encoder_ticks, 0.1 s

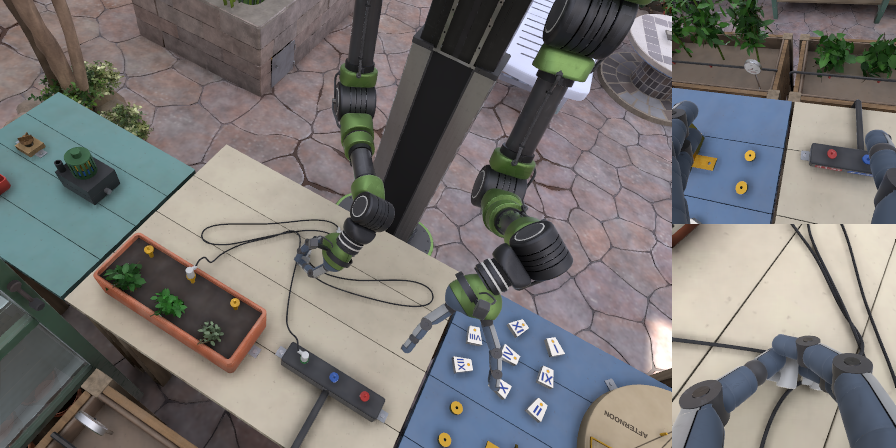R joints -36 10 86 148 69 -12, 535 -63 55, 16 -63 -76, -80 -53 27, 0, tips 0 -7 144, 12 0 145, -12 17 147. L joints 15 17 114 40 -88 75, 676 304 302, 75 19 -63, 13 -98 -14, 126, tips 0 75 145, 12 -74 147, -12 -74 147. Torso joints 687. Base. Camera 1002 154 1006, -53 -18 -83, -51 85 14
1639,2158,3030,3733,2837,1912,0,0,-7,144,12,0,145,-12,17,147,2216,2238,3341,2500,1042,2901,126,0,75,145,12,-74,147,-12,-74,147,687,0,0,2048

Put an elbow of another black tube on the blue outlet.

1669,2176,3114,3783,2848,2029,0,0,-3,142,12,-2,144,-12,9,145,2216,2238,3340,2500,1042,2901,126,0,75,145,12,-74,147,-12,-74,147,687,0,0,2048
